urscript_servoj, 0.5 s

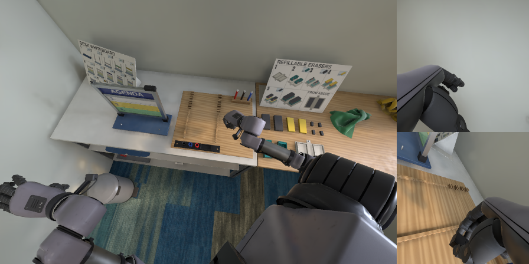R joints -31 35 120 3 -52 37, 346 -423 126, 4 -9 -99, 98 -19 5, 14, tips 15 33 124, 22 62 125, 5 61 125, -12 41 58, -27 38 54. L joints 9 4 132 149 66 -149, 560 273 397, 65 28 -71, -56 -45 -69, 96, tips 15 12 123, 26 -105 124, 5 -106 125, -16 -106 122, -40 -102 103. Torso joints 579. Base. Camera 202 -42 869, 29 -28 -92, -70 -71 0
servoj([-0.5497, 0.6142, 2.0940, 0.0450, -0.9076, 0.6406]) # right
rq_move(219) # right
set_thumb([0.015, 0.033, 0.124]) # right
set_index([0.022, 0.062, 0.125]) # right
set_middle([0.005, 0.061, 0.125]) # right
set_ring([-0.012, 0.041, 0.058]) # right
set_little([-0.027, 0.038, 0.054]) # right
servoj([0.1522, 0.0759, 2.3005, 2.5961, 1.1549, -2.6024]) # left
rq_move(0) # left
set_thumb([0.015, 0.012, 0.123]) # left
set_index([0.026, -0.105, 0.124]) # left
set_middle([0.005, -0.106, 0.125]) # left
set_ring([-0.016, -0.106, 0.122]) # left
set_little([-0.040, -0.102, 0.103]) # left
set_torso([0.579])
set_base([0.000, 0.000, 0.0000])

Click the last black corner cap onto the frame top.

servoj([-0.5066, 0.5795, 2.1049, 0.0016, -0.9794, 0.6556]) # right
rq_move(255) # right
set_thumb([0.020, 0.069, 0.106]) # right
set_index([0.020, 0.042, 0.117]) # right
set_middle([0.005, 0.042, 0.116]) # right
set_ring([-0.012, 0.042, 0.056]) # right
set_little([-0.027, 0.039, 0.052]) # right
servoj([0.1525, 0.0770, 2.3006, 2.5973, 1.1559, -2.6021]) # left
set_base([0.000, 0.000, -0.0001])
